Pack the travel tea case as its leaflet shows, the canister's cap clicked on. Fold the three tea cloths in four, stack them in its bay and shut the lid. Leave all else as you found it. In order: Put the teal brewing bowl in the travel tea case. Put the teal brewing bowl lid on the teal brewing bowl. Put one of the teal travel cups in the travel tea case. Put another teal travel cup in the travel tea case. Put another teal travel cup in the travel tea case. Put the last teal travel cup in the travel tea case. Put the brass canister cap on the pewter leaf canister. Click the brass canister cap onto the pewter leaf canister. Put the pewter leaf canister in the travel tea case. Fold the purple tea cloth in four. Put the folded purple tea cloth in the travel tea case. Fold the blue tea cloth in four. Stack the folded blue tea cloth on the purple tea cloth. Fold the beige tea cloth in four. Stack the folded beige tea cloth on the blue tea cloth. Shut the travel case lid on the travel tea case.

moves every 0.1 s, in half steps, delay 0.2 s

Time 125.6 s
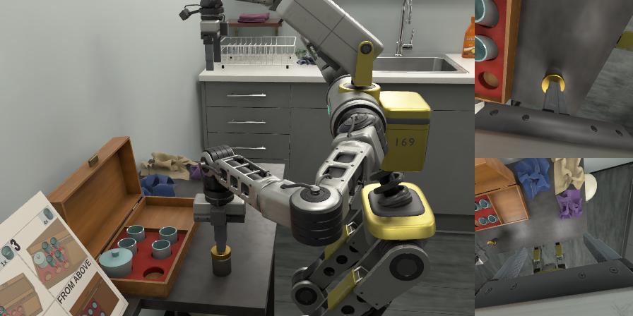C522 R482571599500600500514500599110e544533631 L488653484499600500600501492000e531600426

L500530500
L500532500
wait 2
L500524500
L500514500
L500502500
L500490500500502500526
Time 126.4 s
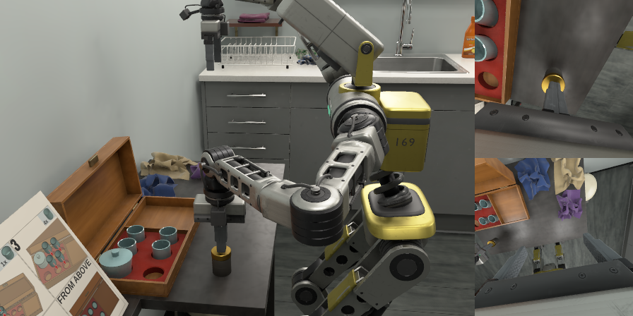C522 R482571599500600500514500599110e544533631 L488654484499600500600501492000e531600426

L500484500
L500486500500500500540
L500494500500500500528
hold
hold
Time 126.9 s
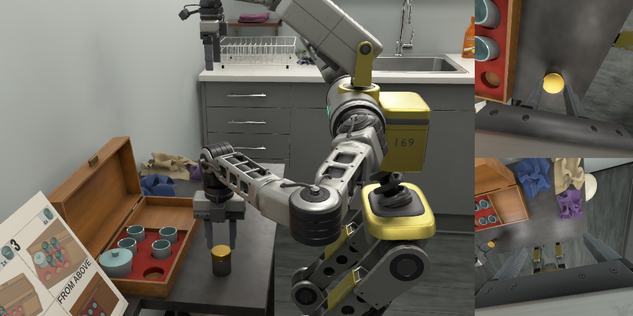C522 R482571599500600500514500599110e544533631 L488651484500600500600500491049e530599426

L500502500500500500506
L500512500
L500522500
L500524500
L500522500
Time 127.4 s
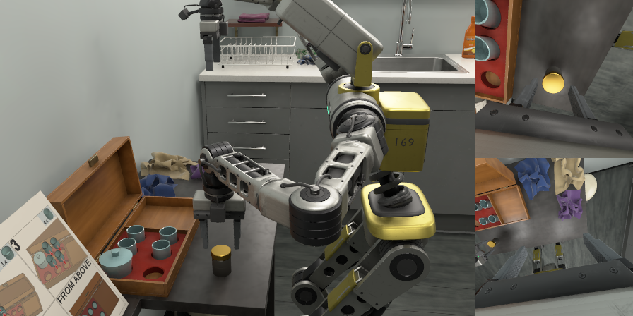C522 R482571599500600500514500599110e544533631 L488653484500600500600500491060e531600426

L500514500
hold
hold
L500500500500500500492
hold
hold
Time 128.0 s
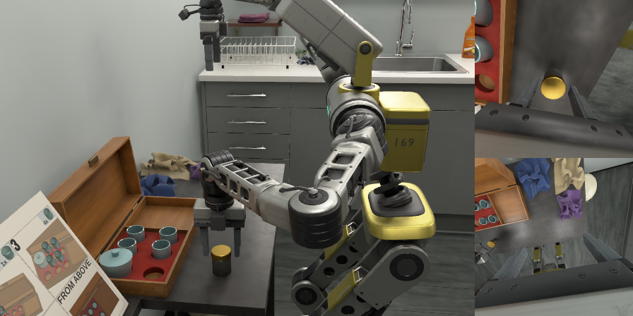C522 R482571599500600500514500599110e544533631 L488656484500600500600500491060e531601426

L500500500500500500492
hold
L500500500500500500492
hold
hold
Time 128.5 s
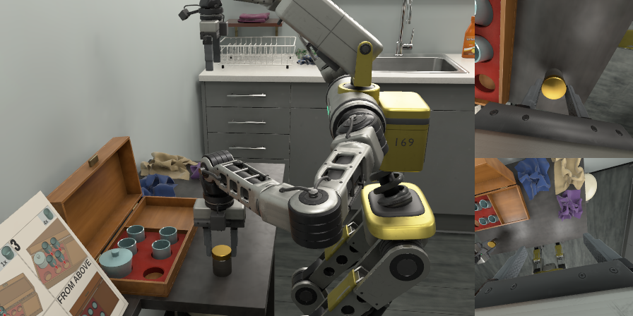C522 R482571599500600500514500599110e544533631 L488656484500600500600500491046e531601426

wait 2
L500496500
L500492500
L500484500
L500478500
L500480500
L500486500
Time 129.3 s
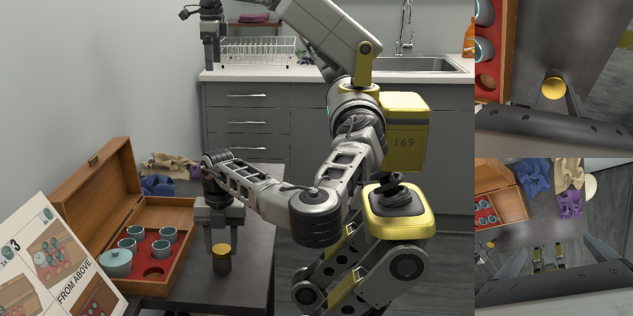C522 R482571599500600500514500599110e544533631 L488654484500600500600500491045e531600426

L500492500
hold
hold
hold
L498492498
